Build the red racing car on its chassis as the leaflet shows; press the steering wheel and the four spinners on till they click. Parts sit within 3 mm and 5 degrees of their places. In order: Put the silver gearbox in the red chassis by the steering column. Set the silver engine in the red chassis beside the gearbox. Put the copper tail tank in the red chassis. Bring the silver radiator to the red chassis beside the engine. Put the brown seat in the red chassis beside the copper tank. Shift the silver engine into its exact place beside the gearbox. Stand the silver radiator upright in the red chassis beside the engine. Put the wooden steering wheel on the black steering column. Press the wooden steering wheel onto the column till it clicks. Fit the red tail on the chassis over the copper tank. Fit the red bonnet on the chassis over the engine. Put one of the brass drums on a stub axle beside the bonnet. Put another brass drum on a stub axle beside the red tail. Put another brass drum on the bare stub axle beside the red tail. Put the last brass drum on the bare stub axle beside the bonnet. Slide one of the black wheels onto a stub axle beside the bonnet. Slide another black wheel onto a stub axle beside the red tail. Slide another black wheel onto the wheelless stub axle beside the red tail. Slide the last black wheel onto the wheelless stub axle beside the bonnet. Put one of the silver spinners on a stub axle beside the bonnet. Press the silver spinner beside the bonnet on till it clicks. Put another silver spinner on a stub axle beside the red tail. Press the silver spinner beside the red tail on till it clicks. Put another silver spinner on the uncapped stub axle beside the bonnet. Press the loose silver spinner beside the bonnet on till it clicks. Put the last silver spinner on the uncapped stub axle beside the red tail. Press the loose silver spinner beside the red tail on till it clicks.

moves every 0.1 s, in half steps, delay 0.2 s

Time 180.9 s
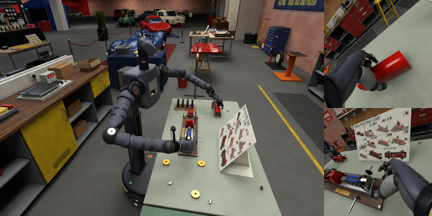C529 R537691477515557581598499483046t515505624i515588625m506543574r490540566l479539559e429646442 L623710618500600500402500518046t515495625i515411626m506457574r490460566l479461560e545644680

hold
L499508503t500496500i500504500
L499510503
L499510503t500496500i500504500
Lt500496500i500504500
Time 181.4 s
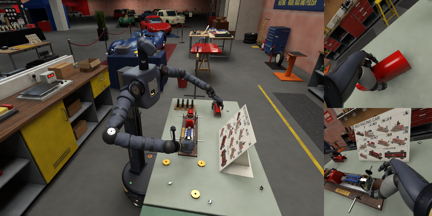C529 R537691477515557581598498483046t515505624i515588625m506543574r490540566l479539559e429646442 L624711618501600500402500518044t515494625i515413626m506457572r490460566l479461560e545645680

Li500505500
Lt500497500
Lt500497500i500505500
Lt500497500i500505500
Lt500497500i500505500
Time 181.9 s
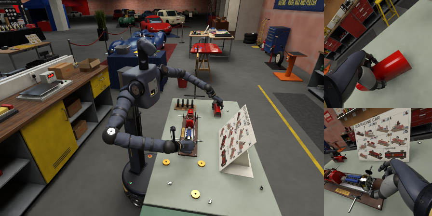C529 R537691477515557581598498483046t515505624i515588625m506543574r490540566l479539559e429646442 L624711618501600500402501518036t515489625i515419626m506457572r490460566l479461560e545645680

Lt500501500i500501500
L496506501t500494499i500507499m500500501r500500499l500500499
L498490501t501487499i501513498m500500498r500500497l500500497
L501472496t501483498i502518497m500500497
L511460473r500500497e515494488
L516462443t501482497i502519497m500500497r500500497l501499498
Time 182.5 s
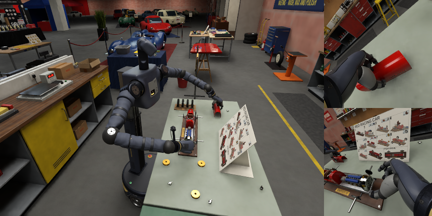C529 R537691477515557581598499483046t515505624i515588625m506543574r490540566l479539559e429646442 L623711618500600500402500518032t515487624i515422625m506457572r490460565l479461559e545645680

L511476411m500500497r500500497l501499498
L497490391m500500497r500500497l501499498
L475490388m500500497r500500497l500500498
L453482392
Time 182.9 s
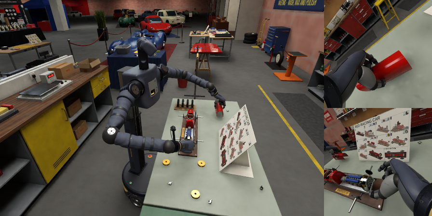C529 R537691477515557580598498483046t515505624i515588625m506543574r490540566l479539559e429646442 L626703607500600500402500518031t515486624i515423625m506457568r490460561l479460556e550647673

L438476399m500499497r500499497l500500498e523524447
L429476404e522520448
L428474405498500501500e521522439
L428474405m500499499r499499499l500499499e520524431
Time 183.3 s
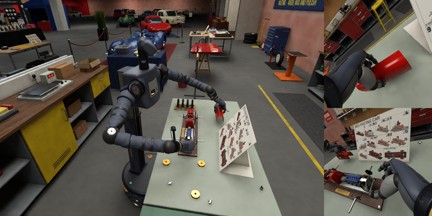C529 R537691477515557581598499483046t515505624i515588625m506543574r490540566l479539559e429646442 L617700582500600500402500518031t515486624i515423625m506456565r491460558l479460553e557655660

L428474407e521520422
L426474407
L428472405r500498499l500499499
L426474406
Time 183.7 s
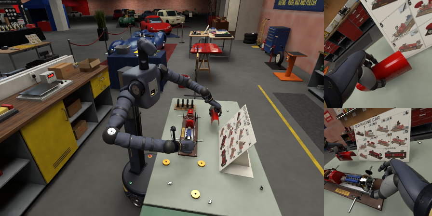C529 R537691477515557581598499483046t515505624i515588625m506543574r490540566l479539559e429646442 L601695561500600499402500518032t515486624i515423625m506455563r490459557l478459552e561660645

L426472407
L425472410e502502393
L420470414e496496395
L415468418e490490395
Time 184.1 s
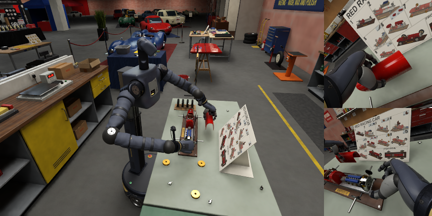C529 R537691477515557581598499483046t515505624i515588625m506543574r490540566l479539559e429646442 L585688541500600499402500518032t515486624i515423625m506455563r490457556l478458551e563664623

L408466427e500464404
L402464440e516426414
L398468458e524396425
L400478476e519388436
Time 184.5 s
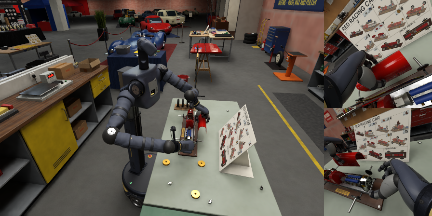C529 R537691477515557581598499483046t515505624i515588625m506543574r490540566l479539559e429646442 L566681522500600500402500518032t515486624i515423625m506455563r490457556l478458551e563660600

L428508490e508422457
L460536495e501462478
L483532500e499486492
hold
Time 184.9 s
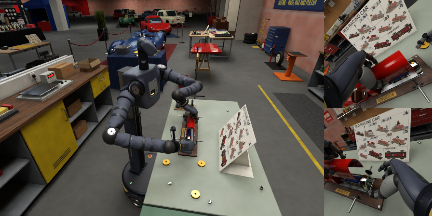C529 R537691477515557581598498483046t515505624i515588625m506543574r490540566l479539559e429646442 L546678515501600499402501518032t515486624i515423625m506455563r490457556l478458551e566639586

hold
hold
L503496501492500501500e506494511
L505496502485500501500e511490519
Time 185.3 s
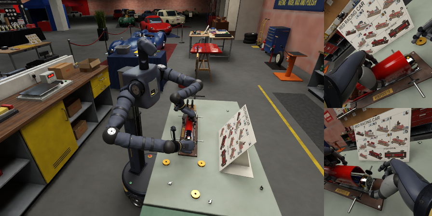C529 R538691477515557581598499483046t515505624i515588625m506543574r490540566l479539559e429646442 L543682515500600500402500518032t515486624i515423625m506455563r490457556l478458551e566637585

L503500503487500500500e510488516
L501504504492500501500
L500508500e505496507
L500514500
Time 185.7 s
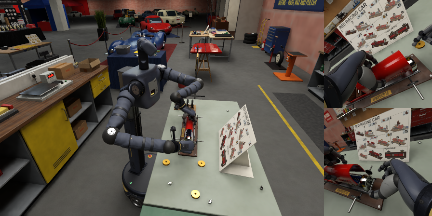C529 R537691477515557581598499483046t515505624i515588625m506543574r490540566l479539559e429646442 L544682515500600492402501517032t515486624i515423625m506455563r490457556l478458551e568636588

L501512502
L501508504
L501504504
L501504504
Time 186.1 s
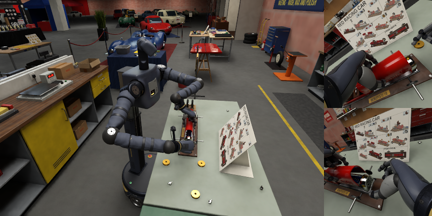C529 R537691477515557581598499483046t515505624i515588625m506543574r490540566l479539559e429646442 L544685516499600490402501518032t515486624i515423625m506455563r490457556l478458551e568636589

L501508502502500499500
L500514500506500498500
L497516499506500498500
L497516499506500498500
